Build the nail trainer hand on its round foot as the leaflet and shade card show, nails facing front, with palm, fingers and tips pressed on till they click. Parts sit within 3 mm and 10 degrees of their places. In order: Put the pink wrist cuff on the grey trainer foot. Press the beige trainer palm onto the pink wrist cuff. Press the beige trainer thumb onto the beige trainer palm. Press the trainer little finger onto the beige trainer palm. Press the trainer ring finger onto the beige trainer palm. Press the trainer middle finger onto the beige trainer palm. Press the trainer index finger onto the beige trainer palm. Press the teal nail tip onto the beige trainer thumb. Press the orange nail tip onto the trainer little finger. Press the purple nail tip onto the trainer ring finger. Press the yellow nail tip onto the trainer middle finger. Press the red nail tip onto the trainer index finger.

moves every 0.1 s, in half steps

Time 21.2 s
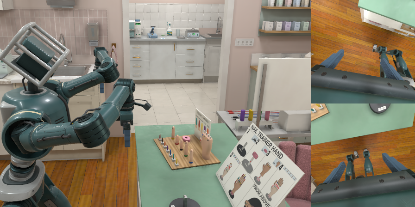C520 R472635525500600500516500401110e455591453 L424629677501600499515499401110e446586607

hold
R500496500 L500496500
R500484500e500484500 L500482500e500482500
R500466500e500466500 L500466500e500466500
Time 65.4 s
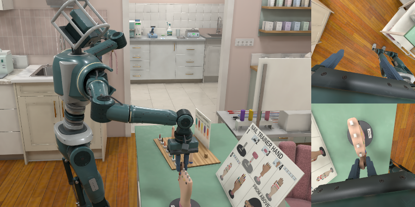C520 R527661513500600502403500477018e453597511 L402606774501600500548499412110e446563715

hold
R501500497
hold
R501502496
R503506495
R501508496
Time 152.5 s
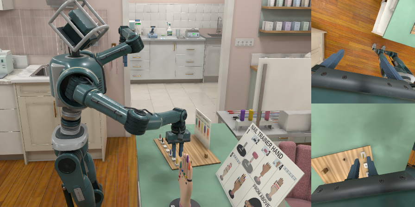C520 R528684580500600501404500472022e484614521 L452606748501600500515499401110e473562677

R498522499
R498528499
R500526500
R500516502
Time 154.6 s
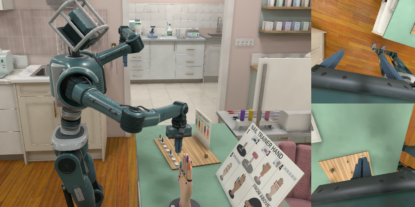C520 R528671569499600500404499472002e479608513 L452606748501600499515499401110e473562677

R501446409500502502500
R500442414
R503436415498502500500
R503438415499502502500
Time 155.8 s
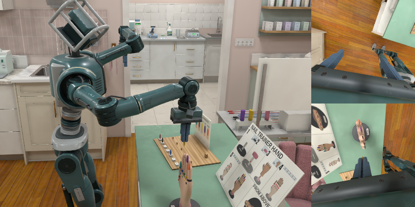C520 R529629513497600500403497475002e461592494 L452606748501600499515499401110e473562677

R500452430
R501480444
R501508461499500502500
R501526479
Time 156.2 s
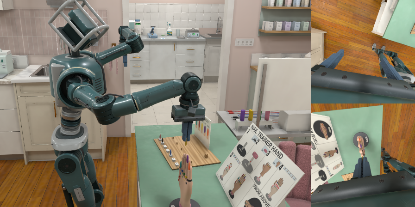C520 R529624501496600500403496476002e460591494 L452606748501600500515499401110e473562677

R501534494
R500524500
hold
hold
hold
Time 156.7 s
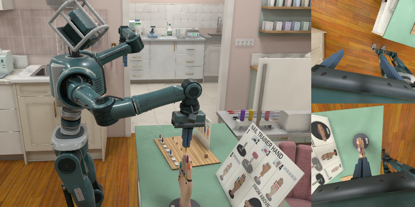C520 R529628500496600500403496476002e459592493 L452606748501600500515499401110e473562677

R500504500
R500506502
R500508502
R500508500
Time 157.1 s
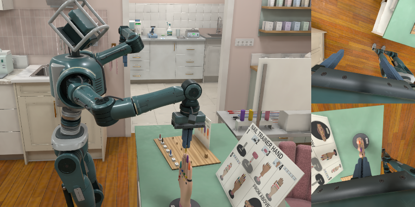C520 R529629500496600500403496476002e459592493 L452606748501600500515499401110e473562677

R500510500
R500510500
R500512500
R500512500
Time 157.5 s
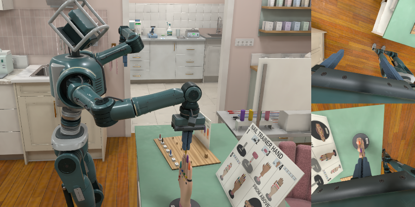C520 R529632500496600500403496476002e459593493 L452606748501600500515499401110e473562677

R502512500
R502510500
R502510500
R501512498
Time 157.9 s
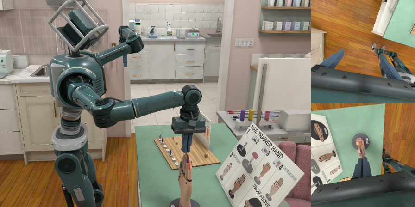C520 R529634500496600500403496476002e458593493 L452606748501600500515499401110e473562677

R501512498
R502514500e497496497
R502518500
R502520501
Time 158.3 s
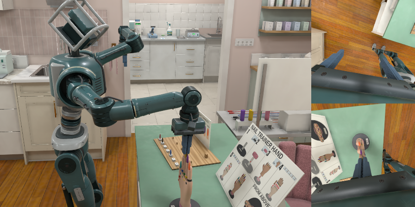C520 R529635500496600500403496476002e458593493 L452606748501600499515499401110e473562677

R500520502
hold
R502514500500500500500
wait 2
R502506500
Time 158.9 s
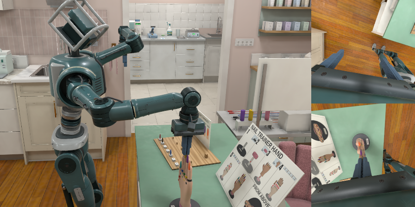C520 R529636500497600499403497476002e458593492 L452606748501600499515499401110e473562677

R502502500500500500515
R502500501
hold
hold
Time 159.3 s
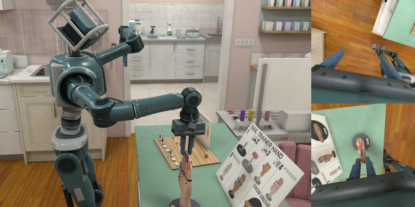C520 R530636500496600499403496476016e458593493 L452606748501600500515499401110e473562677

hold
hold
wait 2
R498500499
hold
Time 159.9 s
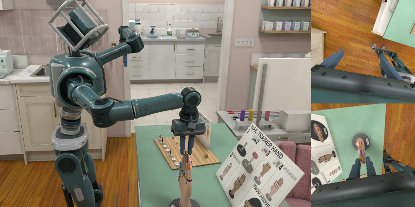C520 R529636500497600499403497476017e458593492 L452606748501600500515499401110e473562677

hold
hold
R500484500
R500464502
R499452506
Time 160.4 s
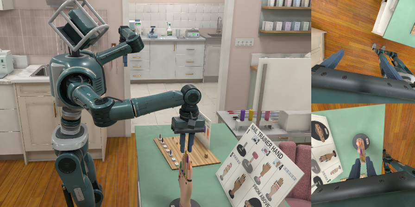C520 R529634500497600499403497476017e458592493 L452606748501600500515499401110e473562677

R498456517500500500505
R495480540
R492508561
R488532579
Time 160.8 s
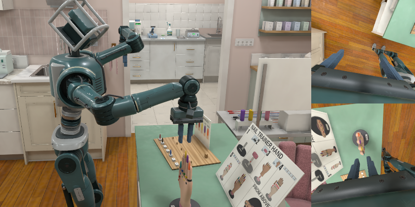C520 R528628508497600499403497476022e459592493 L452606748501600500515499401110e473562677

R488544589502498500500
R487548593
R485544596
R484540598e522506513
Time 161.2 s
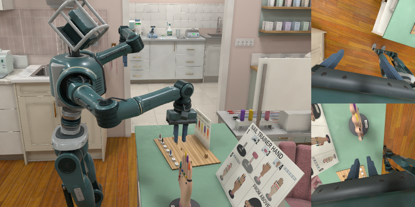C520 R525638529497600500403497475022e461595495 L452606748501600500515499401110e473562677

R486538598
R486534598
R484534600500498500500
R487532602
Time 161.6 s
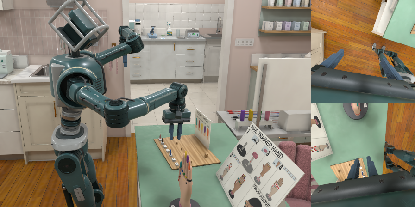C520 R522645548497600500403497475022e469597500 L452606748501600500515499401110e473562677

R485530602
R485528602501500498500
R485528602
R485526602502498500500
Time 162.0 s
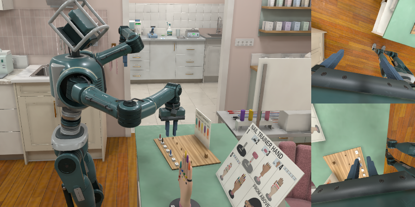C520 R519651571498600500403498474022e479601511 L452606748501600500515499401110e473562677

R485526602e544514566
R485528602e541514569
R485528602e538516575
R485530602e533520579
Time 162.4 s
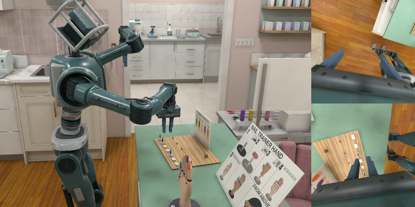C520 R516657593498600500404498474022e489604527 L452606748501600500515500401110e473562677

R485530602501498498500e530516585
R485532602e524516587
R485530602e517522591
R484530600e511520592
